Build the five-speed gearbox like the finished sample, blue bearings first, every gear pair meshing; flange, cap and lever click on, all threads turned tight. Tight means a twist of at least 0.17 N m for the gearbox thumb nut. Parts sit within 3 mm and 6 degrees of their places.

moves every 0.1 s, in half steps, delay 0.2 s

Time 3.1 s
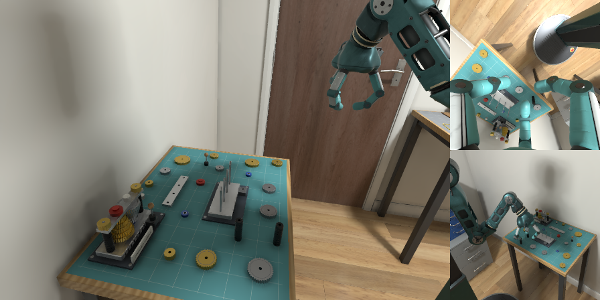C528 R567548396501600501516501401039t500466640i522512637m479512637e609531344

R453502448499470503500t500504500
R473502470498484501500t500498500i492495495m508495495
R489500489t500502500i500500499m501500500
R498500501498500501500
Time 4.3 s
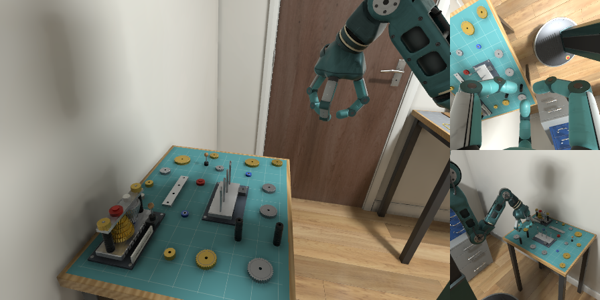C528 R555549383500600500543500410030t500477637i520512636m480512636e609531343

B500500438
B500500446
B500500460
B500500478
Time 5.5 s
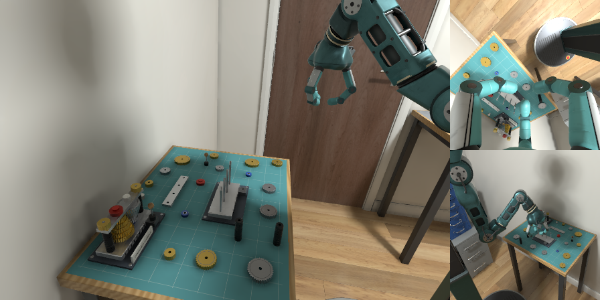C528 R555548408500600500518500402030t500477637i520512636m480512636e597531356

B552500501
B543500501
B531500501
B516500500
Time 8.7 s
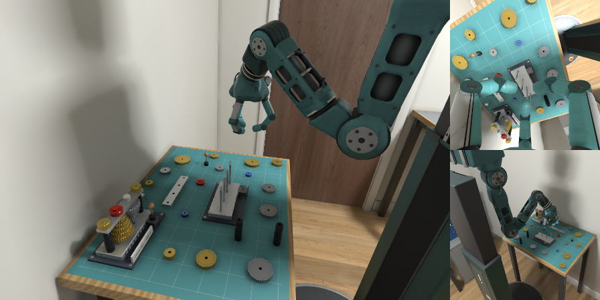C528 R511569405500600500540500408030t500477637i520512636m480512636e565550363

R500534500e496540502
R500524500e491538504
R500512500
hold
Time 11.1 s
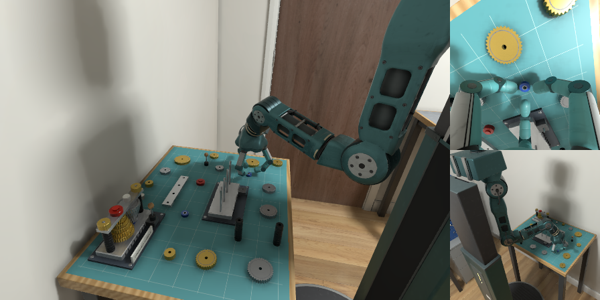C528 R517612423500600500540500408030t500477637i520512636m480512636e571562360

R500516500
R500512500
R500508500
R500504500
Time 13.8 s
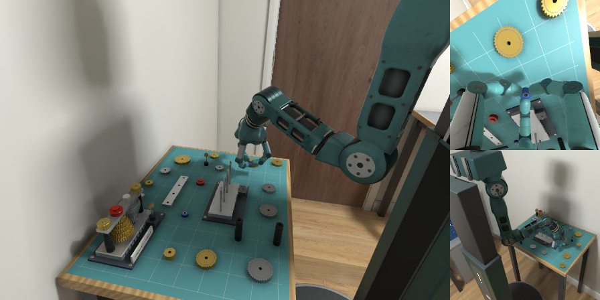C528 R516602421500600500540501408015t500485635i514508635m486508635e570562361

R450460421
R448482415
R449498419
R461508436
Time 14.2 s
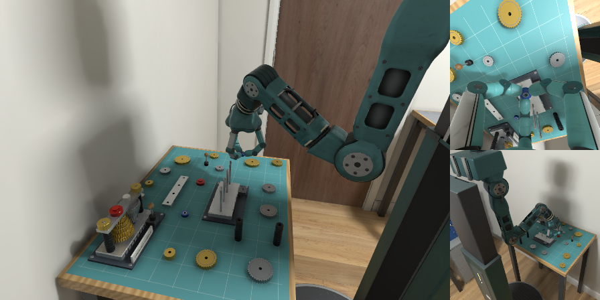C528 R508589408500600501540501408015t500485635i514508635m486508635e566562363

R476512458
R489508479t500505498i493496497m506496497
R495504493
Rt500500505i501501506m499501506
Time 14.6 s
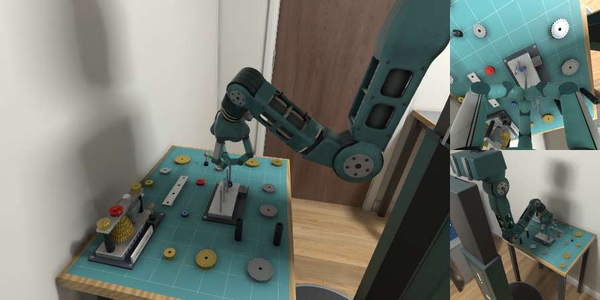C528 R500590395500600501540501408001t500491632i507504631m493504630e563561362

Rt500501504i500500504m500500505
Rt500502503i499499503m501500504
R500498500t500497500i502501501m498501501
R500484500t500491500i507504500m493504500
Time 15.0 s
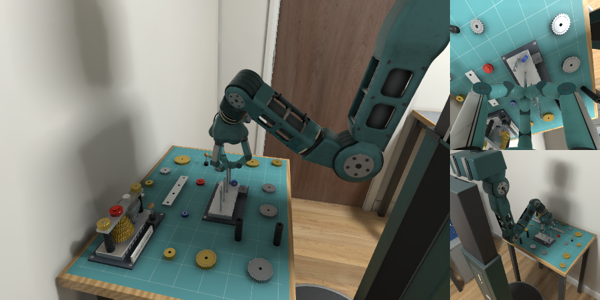C528 R499591393500600500540500408002t500491637i508504636m492504636e563561362

R500464500t500486500i512507500m488507500
R498448505t500483501i515509500m485509500
R494442511t500483502i516510503m484510503
R484484524500502500500t500485507i517510510m483510510
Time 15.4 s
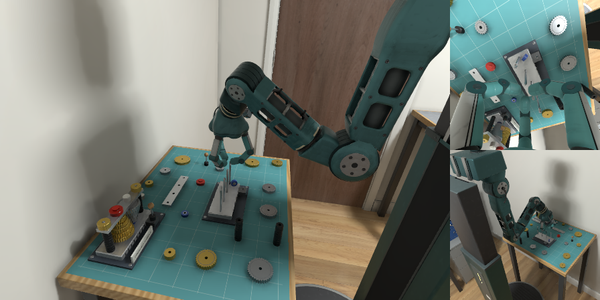C528 R499585393500600500540500408020t500481637i515509637m485509636e562561363

R477544538t500484514i514508514m486508514
R476578542499504498500t500485512i514508512m486508512
R478582541
R482570529501502502500
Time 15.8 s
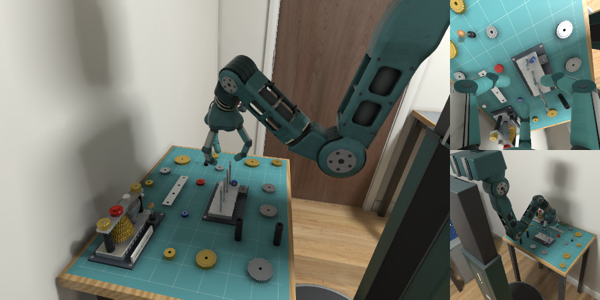C528 R495587399500600500539500408065t500460648i535520648m465520648e557561365

R491554515m498501501
R497532503t500499500
hold
R500502500
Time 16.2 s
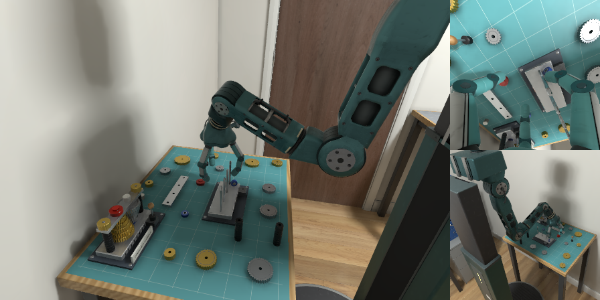C528 R492600404500600500538499407079t500453652i541524652m458524652e557561365

hold
hold
R500506500
R502512499
R502514499
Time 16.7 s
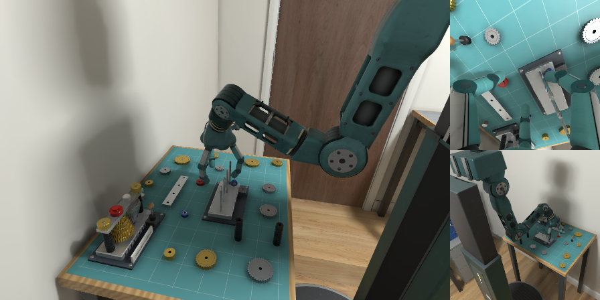C528 R492601404500600500538500407080t500452652i541524652m458524652e558561365

R500508500
R499506498
R500506494
R502506488i501501501
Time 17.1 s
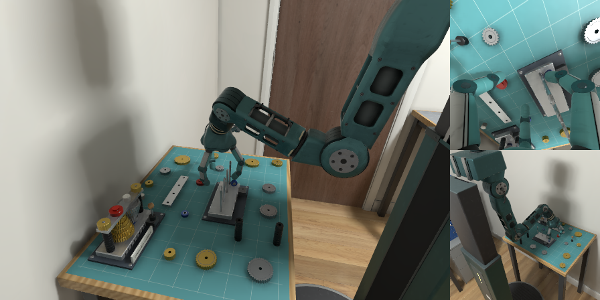C528 R492602404500600500538500407080t500452652i541524652m458524652e558561365

R504506483
R505508481
R505508481i502501502
R504504488
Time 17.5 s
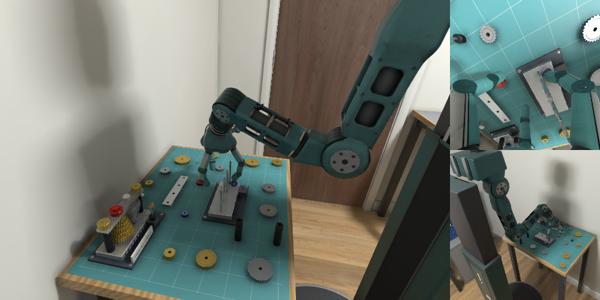C528 R492602403500600500538500407080t500452652i541524652m458524652e559561364

R502500495
R501488497i502501501
R500476500
R500476500i499500500
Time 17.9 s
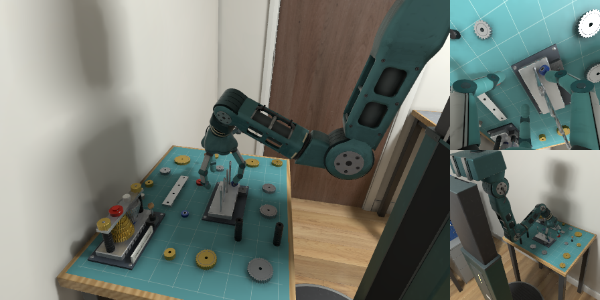C528 R493602400501600500538500407081t500452652i542524653m458524652e560561364

Ri499499499
hold
hold
R496504512
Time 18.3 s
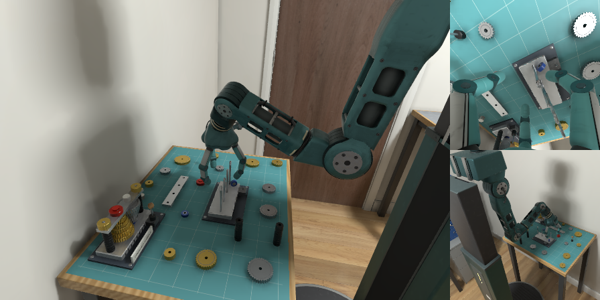C528 R493598400500600500538500407081t500452652i542525653m458524652e559561364

R495508524
R494510528
R495512524
R496514517
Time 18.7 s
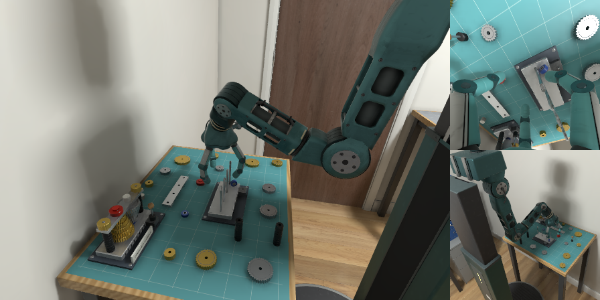C528 R493599402500600500538500407080t500452652i542524652m458524652e559561365

R499514509
R499514503
R500512500
R499506498
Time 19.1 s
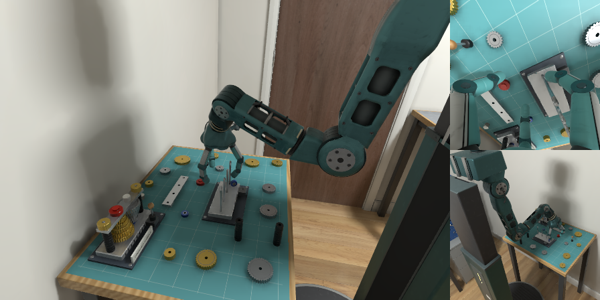C528 R492602406500600500538500407080t500452652i542524652m458524652e558561366

R500500496
R501498487
R503496477
R505496474
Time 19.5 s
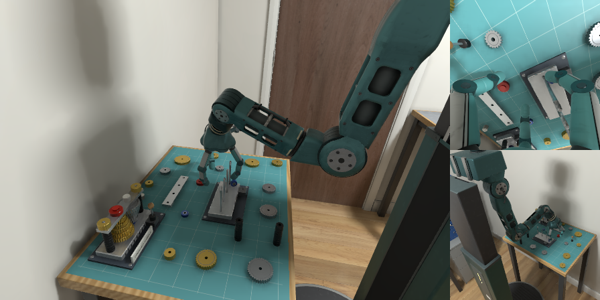C528 R492603406500600500538500407080t500452652i542524652m458524652e558561365

R503496477
R503484486
R501474493
R499480498
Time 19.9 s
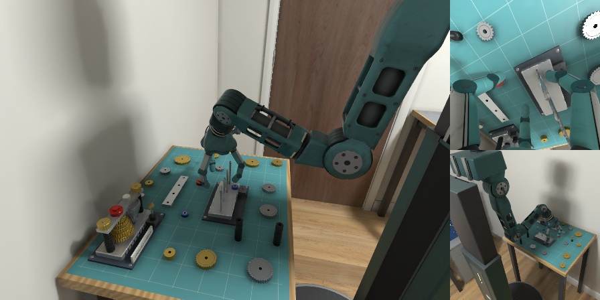C528 R492603401500600500538500407080t500452652i542524652m458524652e560561364

hold
R500498500
hold
hold
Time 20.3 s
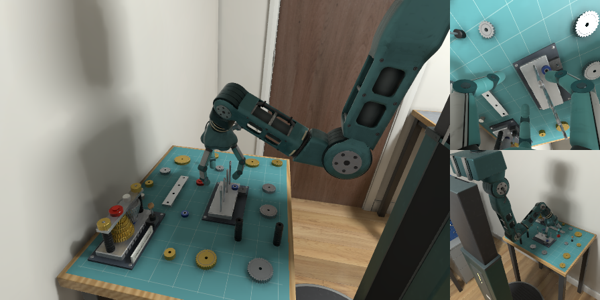C528 R493599400500600500538500407080t500452652i542524652m458524652e559561364

R500492500e498490501
R500476500e498474501
R500460500e498462501
R500448500e496458502
R500450500e496458502
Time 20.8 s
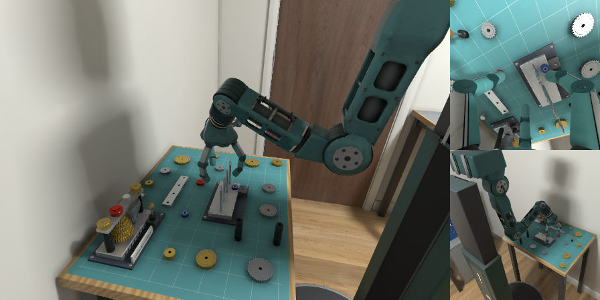C528 R492595400500600500538500407080t500452652i542524652m458524652e559559364

R500456500e498458501
R500460500e500458500
R500460500e500458500
R500464500e502458499
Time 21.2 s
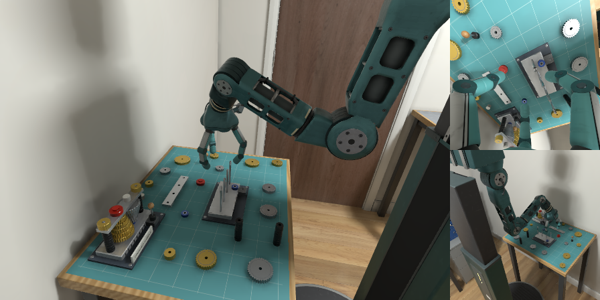C528 R493585400500600500538500407080t500452652i542524652m458524652e559550364

R500478500e504464498
hold
hold
hold
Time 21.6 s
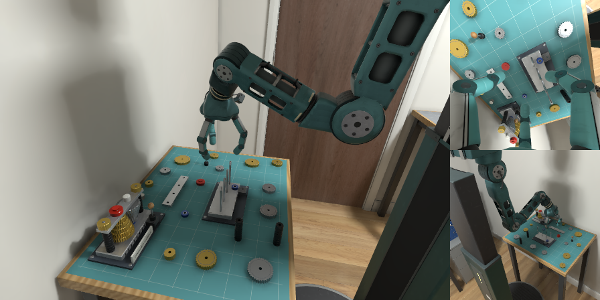C528 R492579400500600500538500407080t500452652i542524652m458524652e559541364

R500498500
hold
R502494499500506500500t500505499i496497499m504497499
R506482500500516500500t500510492i491495491m509495491
R514480497500524500500t500512489i490494489m510494489
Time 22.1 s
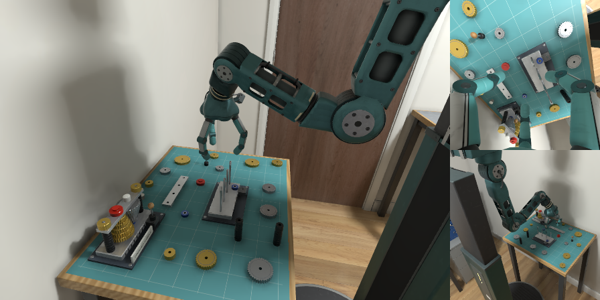C528 R492579400500600500538500407080t500452652i542524652m458524652e559541364

R524490495500530500500t500512486i489494486m510494486
R532504493499534498500t500511491i490494491m510494491
R534510493499536498500i491495495m510494495
R534514493500534500500i493496498
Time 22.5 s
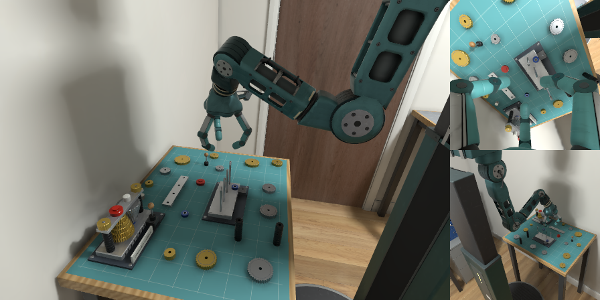C528 R495576399500600500522500403054t500465641i530517641m469518642e559541364

R530518494500534500500t500502500
R524526495500536500500t500503500
R516532498499536498500t500495502i497498499m503498499
R508534499499534498500t500503500i499500500m501500500
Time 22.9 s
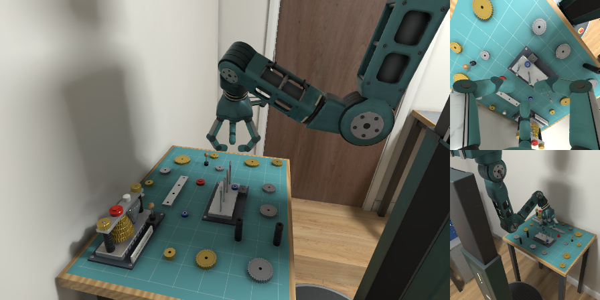C528 R502579398500600500496500400035t500473637i521512636m479512637e562541363

R503534501500534500500
R500536500500532500500
R500538500500530500500t500502499
R500546500500522500500
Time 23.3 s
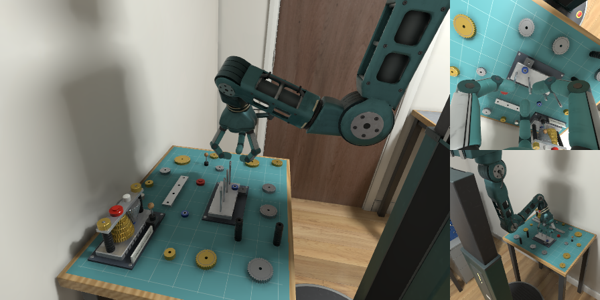C528 R505586398500600500470500404031t500475637i519511636m480511636e562541363

R500564500500512500500
R499572498
R500562500
R500540500
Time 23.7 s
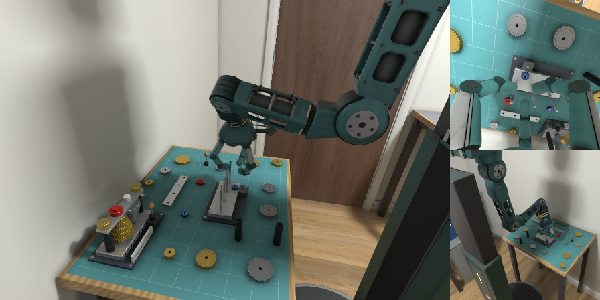C528 R505597398500600500455500411030t500477636i520511636m480511636e560541363

R502518499
hold
R500500500
hold
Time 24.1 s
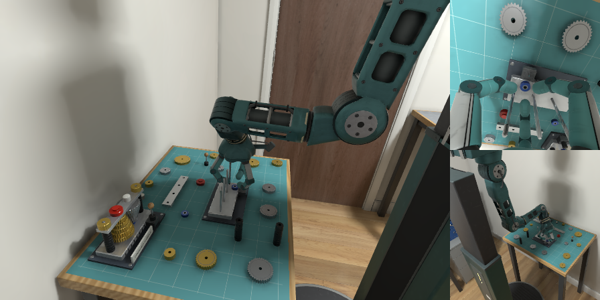C528 R505606398500600500455500411030t500477636i520511636m480511636e560541363

R500500500
R500504500
R500512500
R499518498
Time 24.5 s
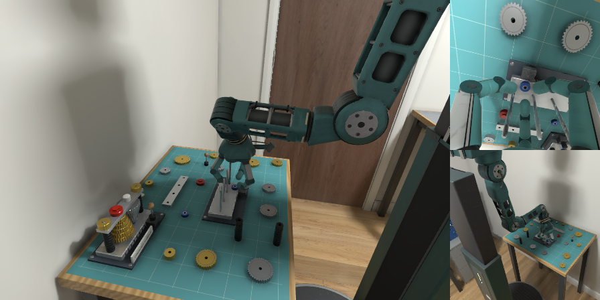C528 R505606398500600500455500411030t500477636i520511636m480511636e560541363

R500518500
R500516500
R500512500
R500508500
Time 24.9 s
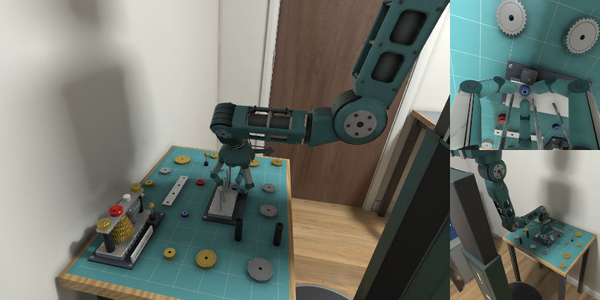C528 R505610398500600500455500411030t500477636i520511636m480511636e559541364

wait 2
Rt500502500i498499500m502499500
Rt500504500i496498500m504498500
Rt500504500
Rt500504500i496498500m504498500
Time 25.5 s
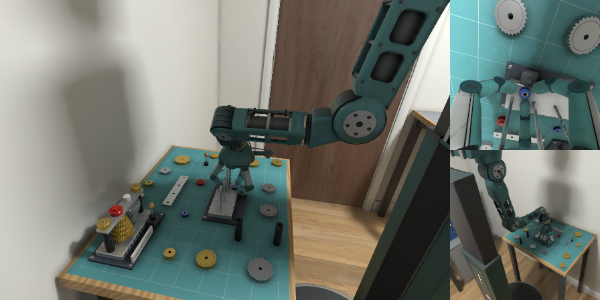C528 R505611398500600500455500411029t500477636i520511636m480511636e559541364

Rt500503500i496498500m504498500
Rt500503500i496498500m504498500
Rt500503500i496498500m504498500
Rt500500499i498499499m502499499
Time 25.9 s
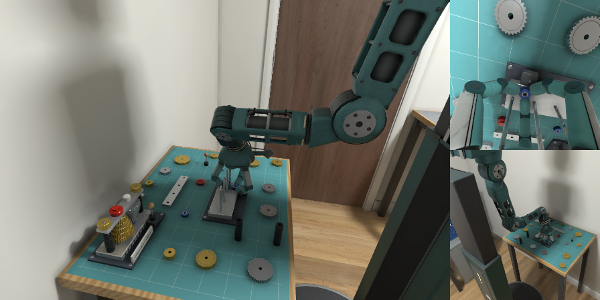C528 R505611398500600500455500411019t500482636i515509636m485509636e559541364

Rt500503497i494497495m506497495
Rt500507495i490494492m510494492
Rt500508495i489494492m511494492
Ri490494493m510494493
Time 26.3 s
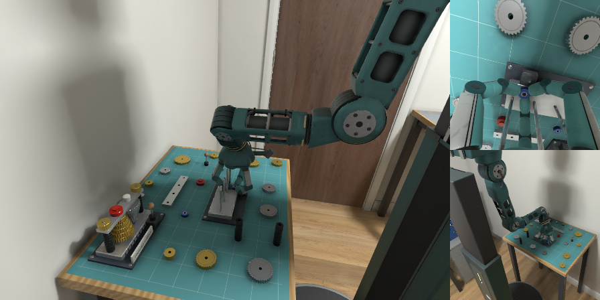C528 R505611398500600500455500411015t500483635i513508635m487508635e559541364

hold
hold
R500478500
R500452500
R500426500
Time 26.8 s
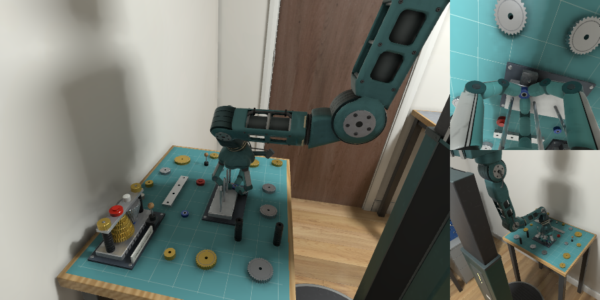C528 R505611398500600500455500411015t500484635i513507635m487508635e559541364

R500412500
R500420500499496498500
R500438500499492498500
R497456499500482500500
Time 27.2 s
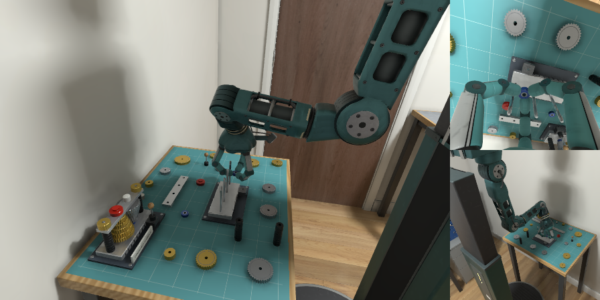C528 R505597398500600500455500411015t500484635i513507635m487508635e560541363

R495470498500472500500
R493480494500466500500
R487482490500466500500
R484488487500466500500
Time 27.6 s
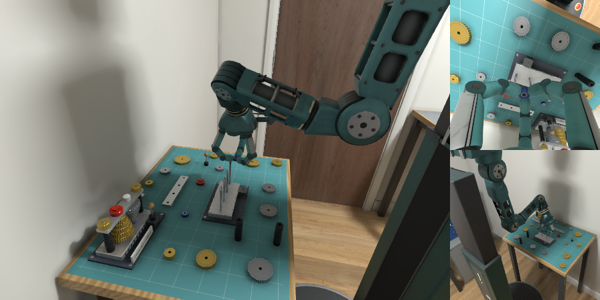C528 R504587397500600500467500406015t500484635i513507635m487508635e561541363

R481494484500466500500
R483502485500466500500
R485510489500464500500
R491518493500464500500
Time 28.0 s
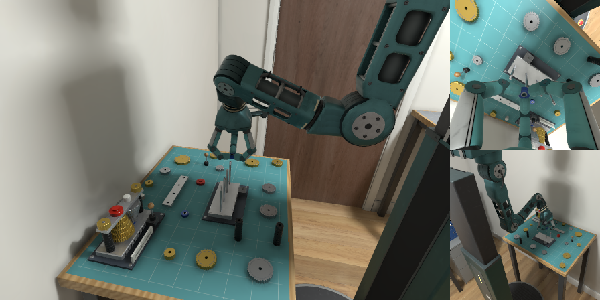C528 R501584395500600500492500400015t500484635i513507635m487508635e562541362

R496522495500466500500
R499524498501468502500
R500524500501470502500
R500514500498482501500
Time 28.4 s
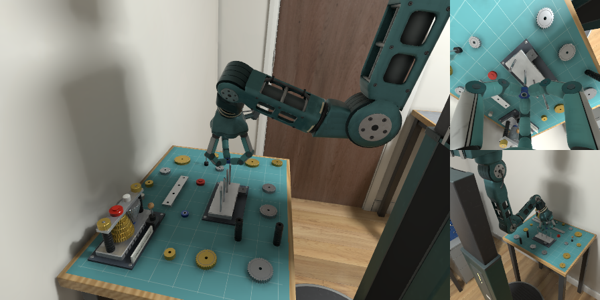C528 R499587393501600500518500402015t500484635i513507635m487508635e565541362

hold
R500500500501500502500
hold
hold
